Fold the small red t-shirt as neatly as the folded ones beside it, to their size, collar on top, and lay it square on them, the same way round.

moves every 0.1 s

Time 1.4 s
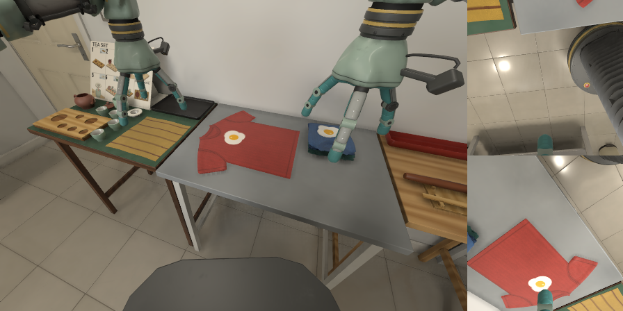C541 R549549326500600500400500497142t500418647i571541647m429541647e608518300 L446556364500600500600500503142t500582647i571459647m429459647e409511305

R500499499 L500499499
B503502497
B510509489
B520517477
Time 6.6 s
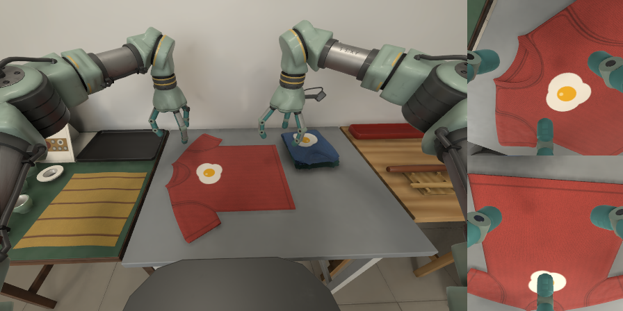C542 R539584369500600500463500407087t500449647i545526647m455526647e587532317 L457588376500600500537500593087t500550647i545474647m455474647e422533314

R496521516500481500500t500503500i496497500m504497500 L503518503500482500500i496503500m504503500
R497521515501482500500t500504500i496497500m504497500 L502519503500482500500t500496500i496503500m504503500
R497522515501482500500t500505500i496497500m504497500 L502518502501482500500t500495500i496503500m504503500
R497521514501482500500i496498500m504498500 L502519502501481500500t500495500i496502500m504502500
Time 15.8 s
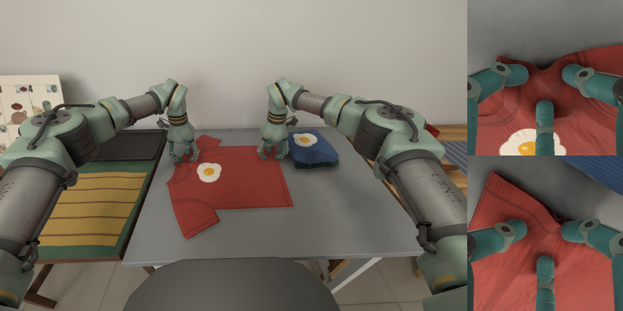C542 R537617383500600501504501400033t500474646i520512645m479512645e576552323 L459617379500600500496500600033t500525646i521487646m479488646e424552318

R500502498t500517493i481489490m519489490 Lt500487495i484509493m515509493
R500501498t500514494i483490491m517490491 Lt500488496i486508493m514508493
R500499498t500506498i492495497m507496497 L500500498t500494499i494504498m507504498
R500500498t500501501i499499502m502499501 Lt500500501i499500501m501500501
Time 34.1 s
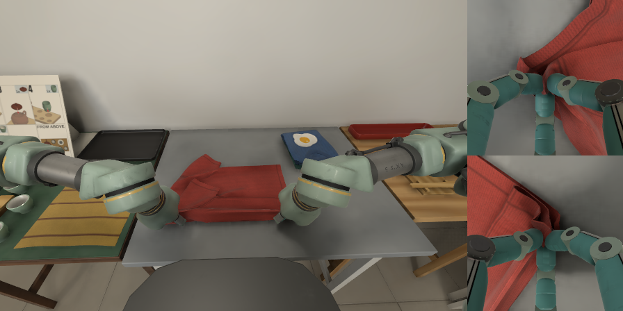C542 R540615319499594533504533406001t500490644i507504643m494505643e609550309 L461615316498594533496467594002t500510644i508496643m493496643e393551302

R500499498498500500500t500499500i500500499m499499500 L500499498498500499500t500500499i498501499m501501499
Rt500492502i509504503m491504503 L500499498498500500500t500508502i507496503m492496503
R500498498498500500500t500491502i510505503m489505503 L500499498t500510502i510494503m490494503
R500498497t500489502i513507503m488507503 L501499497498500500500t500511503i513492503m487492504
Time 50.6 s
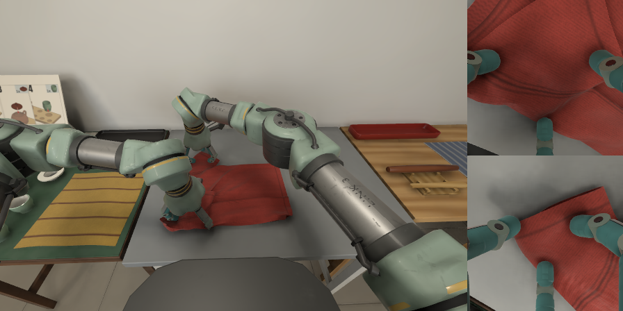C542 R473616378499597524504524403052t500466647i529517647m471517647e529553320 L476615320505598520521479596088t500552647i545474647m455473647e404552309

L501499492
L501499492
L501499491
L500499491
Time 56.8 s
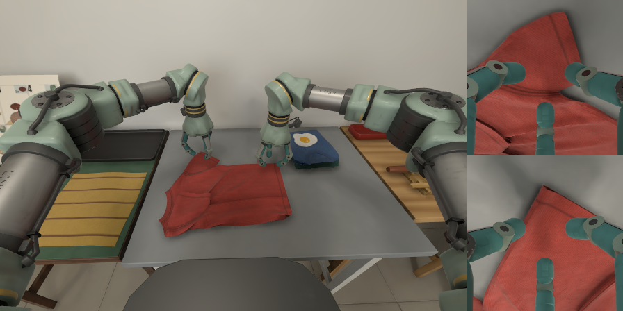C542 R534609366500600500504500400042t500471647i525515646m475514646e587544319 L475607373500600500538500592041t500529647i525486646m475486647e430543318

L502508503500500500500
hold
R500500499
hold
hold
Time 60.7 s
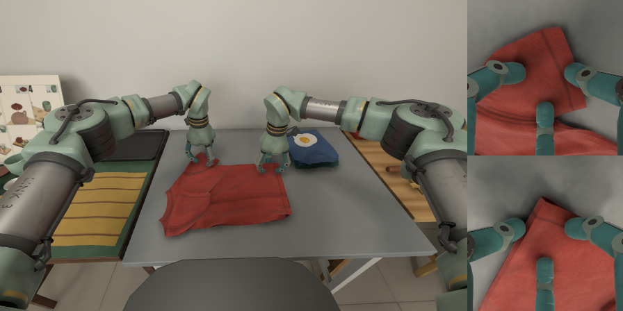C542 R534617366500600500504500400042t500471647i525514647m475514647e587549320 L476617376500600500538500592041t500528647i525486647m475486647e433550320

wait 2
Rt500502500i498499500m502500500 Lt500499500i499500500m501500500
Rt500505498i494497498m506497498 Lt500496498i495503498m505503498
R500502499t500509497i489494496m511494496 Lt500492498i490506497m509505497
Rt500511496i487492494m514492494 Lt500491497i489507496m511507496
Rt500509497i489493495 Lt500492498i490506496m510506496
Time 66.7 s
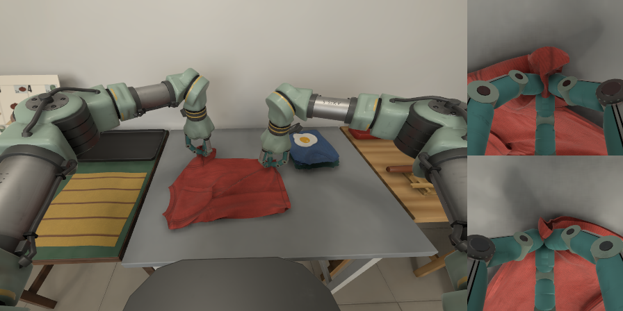C542 R534612365500599511504511401002t500490644i508504643m493504643e591546318 L476607374500600509535492593002t500510643i508495643m492496643e428544317

R500491493508500500500 L500480486507497500500
R500491492508500500500 L500481484507497500500
R500492491508500500500 L501482482507497499500
R500493491508500501500 L501483481506497499500
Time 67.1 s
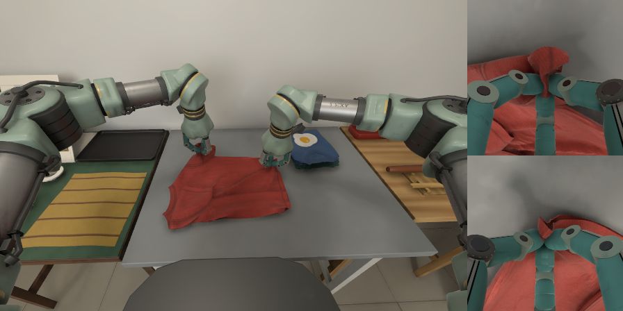C542 R534610363500598520504520402002t500490644i508504643m493504643e595545316 L476602370500599516532485593002t500510643i508496643m492496643e422541316

R500494491508500500500 L501486480506497499500
R500495491508500500500 L501487480506496499500
R500496491509500500500 L501489479507496499500
R500497490509500500500 L501490478507495499500
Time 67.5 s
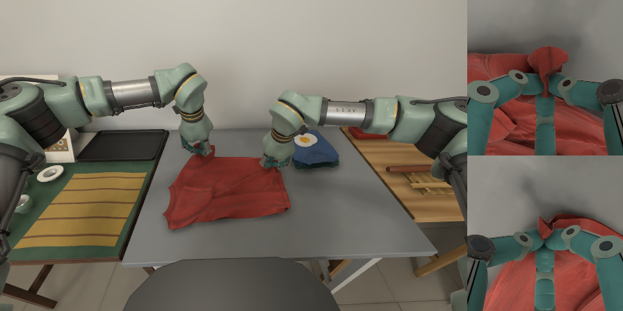C542 R534609361499596529504529404002t500490644i508504643m493504643e598545315 L476598364500597523528478593002t500510643i508496643m492496643e417538313

R501497490509500500500 L501491476507495499500
R501497490509500500500 L502492475507495499500
R501498490509500501500 L502493474507495499500
R500498490509500501500 L502495474507495499500
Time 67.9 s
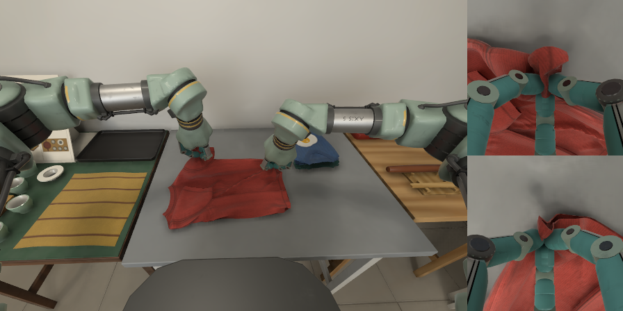C542 R535608359499593538504538407002t500490644i508503643m493504643e601545314 L477596357499595531523470593002t500510643i508496643m492496643e413537312

R501499491509500501500 L501498475507495499500
R500500491509500500500 L501500475507494498500
R500501492508500500500 L502504474507494498500
R500502492508500500500 L502506474506495498500
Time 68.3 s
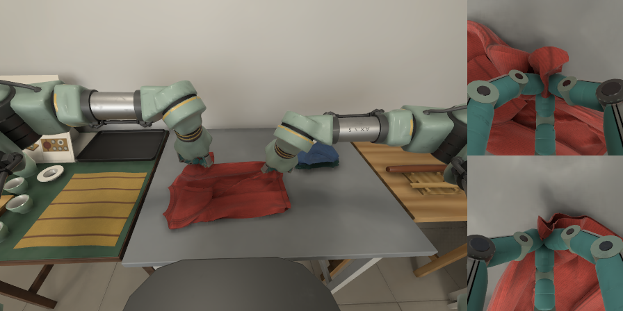C542 R535608357498589546504546411002t500490644i508503643m493504643e603546313 L478596350499593538517463591002t500510643i508496643m492496643e411537310

R500502492508500500500 L502509474506495498500
R500503493508500500500 L502510475506495498500
R500503494508500500500 L502512476506495498500
R500503495508500500500 L502512478506495498500
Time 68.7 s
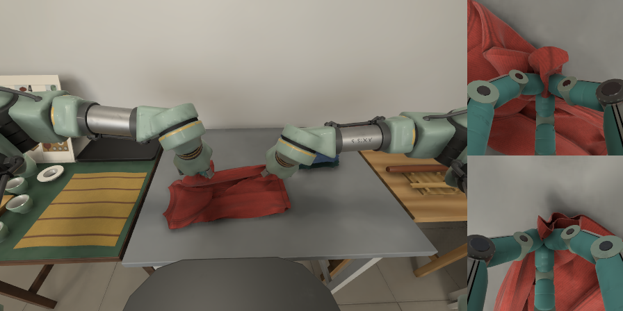C542 R535610355498585553504553416002t500490644i508503643m493504643e604547312 L478600343498590544512457589002t500510643i508496643m493496643e410539310

R500503497507500500500 L502513480506495498500
R500503497506500500500 L501512482505496498500
R500503498505500500500 L501513484505496498500
R500504498505500500500 L501513485504496498500
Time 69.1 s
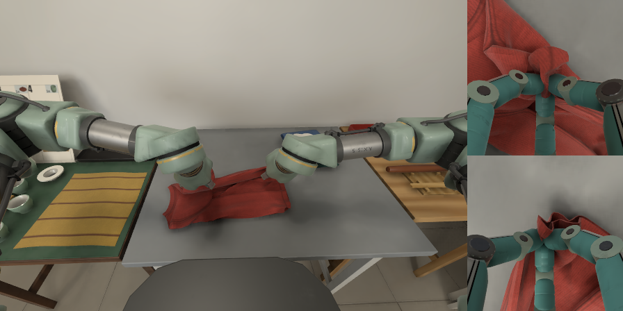C542 R535611355498581559504559419002t500490644i508503643m493504643e604548312 L479604338498587549507451587002t500510643i508496643m493496643e411541311

R500504499505500500500 L501515486504496498500
R500504499504500501500 L501516486504497498500
R500504499504500500500e499499501 L501517488504497498500
R500504500504500500500e495490502 L501516489504497498500e506510504
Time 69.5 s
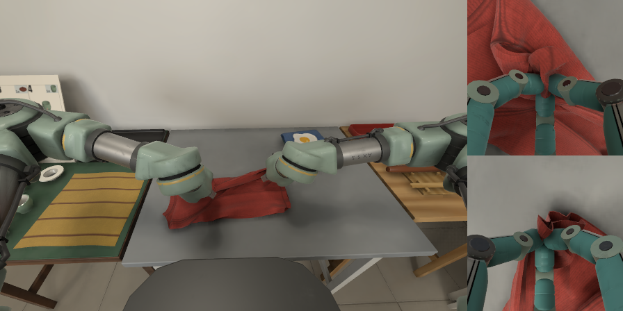C542 R535612355498578562503562422002t500490644i508503643m493504643e604550312 L479609334498585552502448585002t500510643i508496643m493496643e412545312

L501512492e505506503
R500501500502500500500
L500502498501499499500
hold
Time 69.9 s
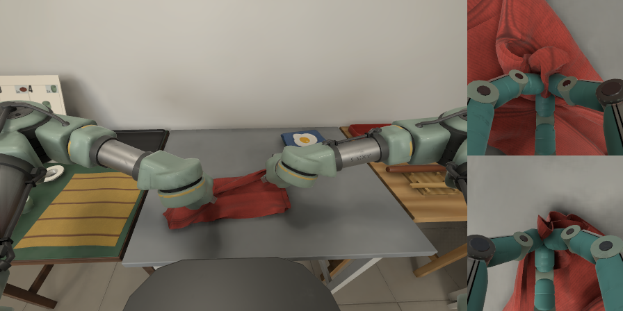C542 R535613355498577564503564423002t500490644i508503643m493504643e603547313 L479612333498584554500446584002t500510643i508496643m493496643e414546313

hold
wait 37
R500498499 L499495501
R500497500 L498492504
R500497501 L497489507501500501500
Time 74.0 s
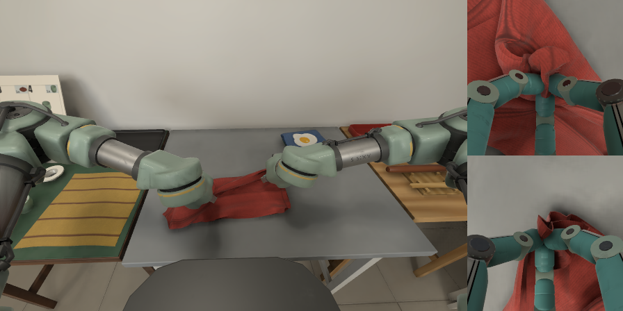C542 R535613355498577564503564423002t500490644i508503643m493504643e603547313 L479611334498584554500446584002t500510643i508496643m493496643e413546313

R500496501 L497489508
R500497501 L497490509
R500497501 L497492509
R500498501 L497494509
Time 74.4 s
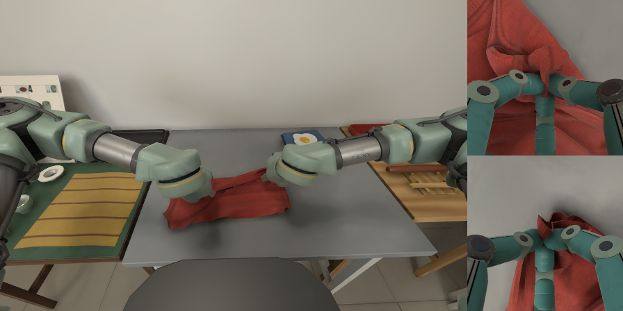C542 R535613356498577564503564423002t500490644i508503643m493504643e603547313 L478608337497584555500445584002t500510643i508496643m493496643e412544312

L497496509
R500499501 L497498509
L496500509
L496501509
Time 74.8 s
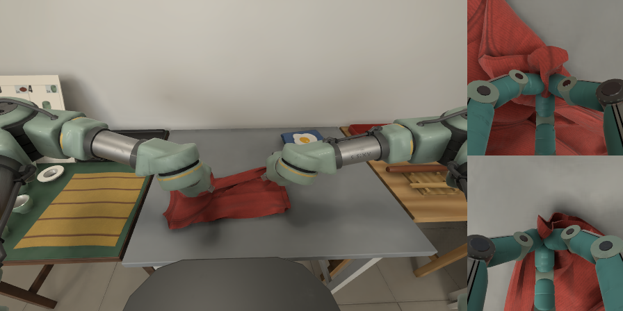C542 R535613357498577564503564423002t500490644i508503643m493504643e603547313 L478608340498584555500445584002t500510643i508496643m493496643e411544312

R500499500 L496502509
L496502508
R500500500 L497503506
L498503504
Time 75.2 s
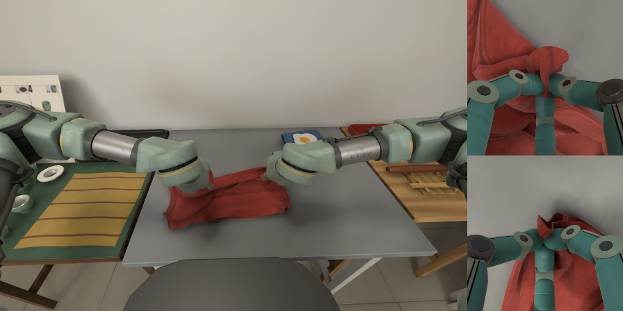C542 R535613357498577564503564423002t500490644i508503643m493504643e603547313 L476608343498584555500445584002t500510643i508496643m493496643e409545311

R500501500 L498504503
R500501500 L499506502
R500502500 L499508501
R500502499 L499509500
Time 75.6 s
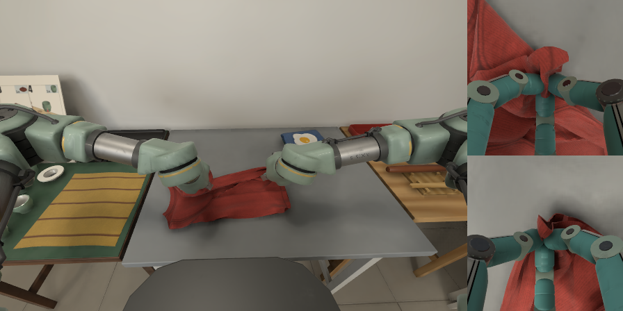C542 R535613357498577564503564423002t500490644i508503643m493504643e603547313 L476611344497584554500446584002t500510643i508496643m493496643e409547311

R500502499 L499509499
L499507499
hold
hold
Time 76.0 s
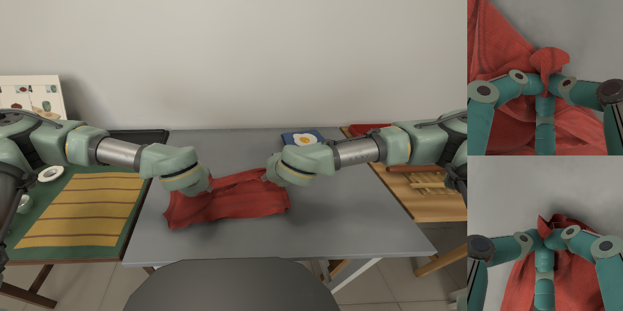C542 R535614357498577564503564423002t500490644i508503643m493504643e603548313 L476613344497584555500445584002t500510643i508496643m493496643e409549311

hold
hold
R501498498 L500495495
R501496496 L499492492
R501495494501500500500e502496499 L499490489
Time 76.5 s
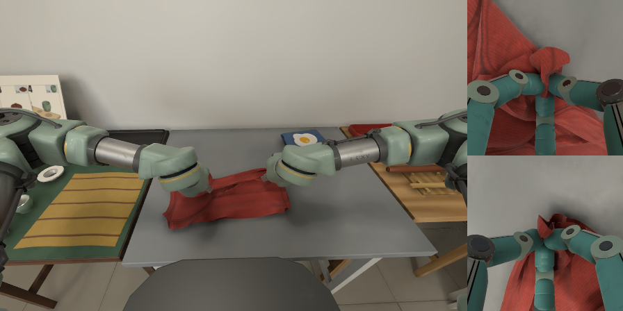C542 R536614357498577564503564423002t500490644i508503643m493504643e604548312 L476612343498584555500445584002t500510643i508496643m493496643e409548311

R501495493e501494499 L499490488
R501496493e499494500 L500491487
R501497494e499493500 L500492487
R500497494e500494500 L500493488
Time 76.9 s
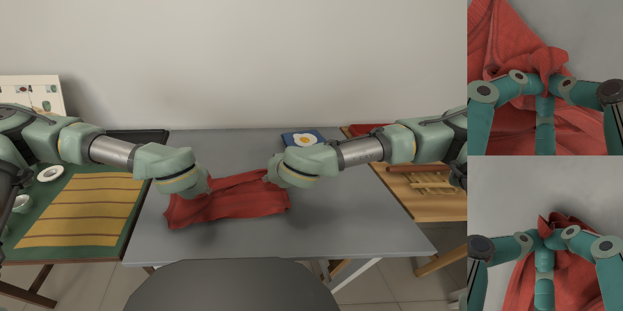C542 R536613355497576565503565424002t500490644i508503643m493504643e604546312 L476610339498584555500445584002t500510643i508496643m493496643e409546311

R500498494e500494500 L499496488
R500499493e500494500 L499498487
R501499493e499492500 L499500487
R501500493e497491501 L499502486
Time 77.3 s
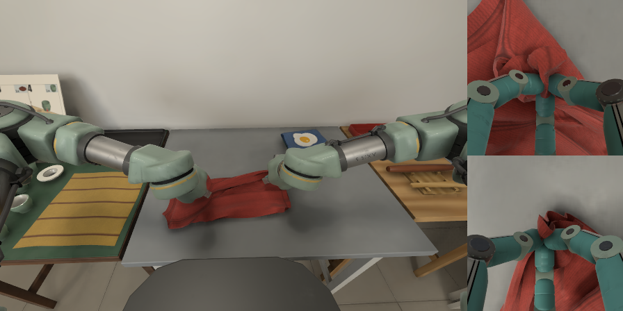C542 R532611358497576565503565424002t500490644i508503643m493504643e599542317 L471608341498584555501445584002t500510643i508496643m493496643e405544316

R501501493e497489501 L499504486
R501502492e494488502 L499505486
R501502493e495487501 L499506486
R501501494e495487501 L499506488
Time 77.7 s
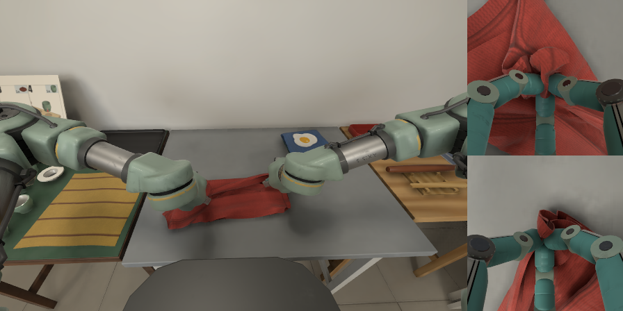C542 R536614351497576565503565424002t500490644i508503643m493503643e602540313 L475611332498584555500445584002t500510643i508496643m493496643e410546312

R501501495e495490501 L499505490
R501500496e496492501 L499503493
Re497496501 L500502496
L500501497
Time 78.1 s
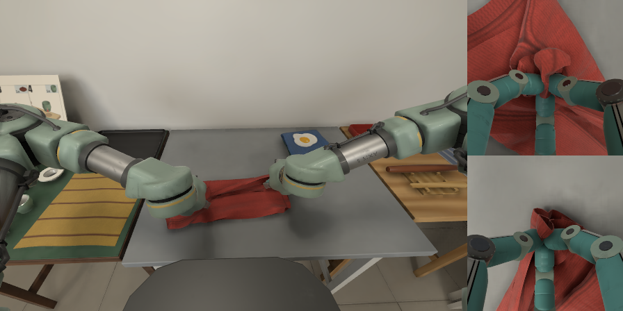C542 R537614350497576564503565424002t500490644i508503643m493504643e600537313 L475613330498584555500445584002t500510643i508496643m492496643e411547312

R500499499t500520488i476487481m524487481 Lt500481488i475514480m525514480
R500498499499500500500t500517490i479489485m521489485 L500500498499500500500t500483490i477513483m523513483
R500498499498500500500t500516491i481490486m519490486 L499499499498500500500t500484491i479512484m521512484
R500498499497500500500t500511494i486493491m514493491 Lt500489494i484509489m516509489
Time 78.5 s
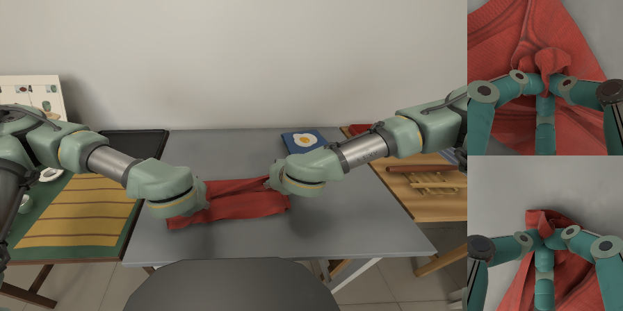C542 R537614350497577564503564423002t500490644i508503643m493504643e600536313 L475613330498584554500446584002t500510644i508496643m492496643e411547312

R500498498497500500500t500499499i499500499m501500499 L499498499497500499500t500500499i498501499m502500499
R500497498497500500500t500492502i508506503m492505503 L500498498t500508503i508495503m492495503
R500497497497500500500t500491503i509507504m490507504 L500498497497500500500t500510503i510493503m490493503
R500496497497500500500t500487503i512508504m486509504 L500497497497500500500t500513503i513491503m487491503
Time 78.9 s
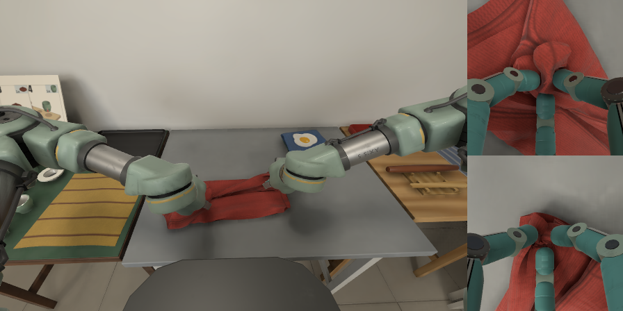C542 R537614350497579561503561421018t500482646i514508646m486508646e601536312 L475613329498586551500449586018t500518646i514492646m485492646e410547311

R500496496497500500500t500494501i507504502m493505502 L500497497t500506501i507496502m492495502
R500495496497500500500t500494500i506503500m494504500 L500497497498500500500t500506500i506497500m494496500
R499495496497500500500t500498500i503501500m498501500 L500497497498500500500i504498500m497498500
R499495496497500500500t500494500i505503500m495503500 L500497497497500500500t500505500i505497500m496497500
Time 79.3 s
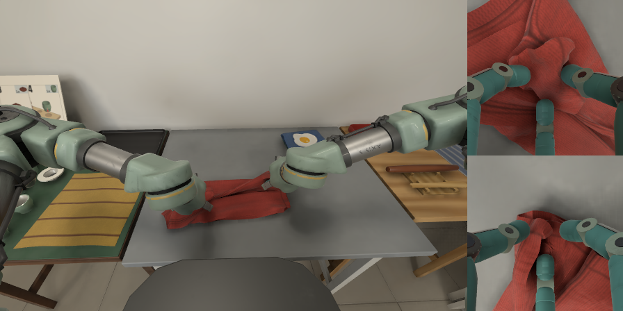C542 R537613349497581558503558419033t500475647i521512647m479512647e601535312 L475612329498587549500451587034t500526647i521488646m478487647e409547311

R500494496496500500500t500496500m496502500 L500496497497500500500
R500493496493500500500 L500495497494500500500
R500491495490500500500 L500493496491500500500
R500489494487500499500 L500490496489500499500m499500500
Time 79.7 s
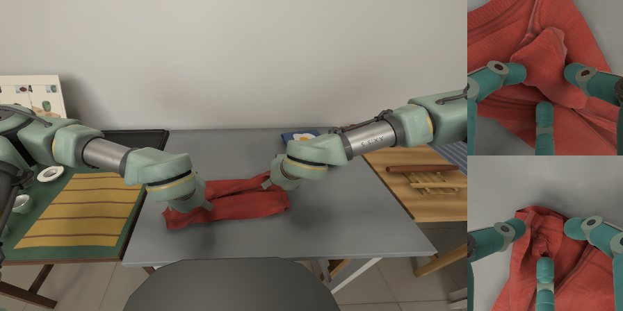C542 R537611348498585552503552415041t500472647i524514647m475514647e602533311 L475611328498590543500457590040t500528647i524486647m476485647e409546311

R500486493486500499500 L500487496488500499500
R500483493485500499500 L500484495487500499500
R500481492485500500500e499484495 L500481495487500500500
R500480491485500500500 L500479494487500499500
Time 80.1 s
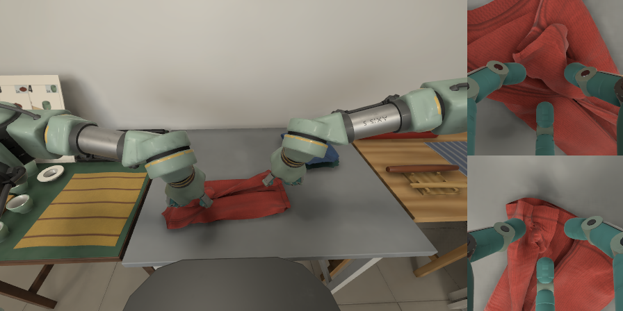C542 R537607345499592538504538408041t500472647i525514647m475514647e602529309 L475607326499595531500469595041t500528647i524486647m475486647e407545310

R500479491486500500500 L501479494487500499500
R499484493490500500500 L500484495
R499489495
L500495498498500500500
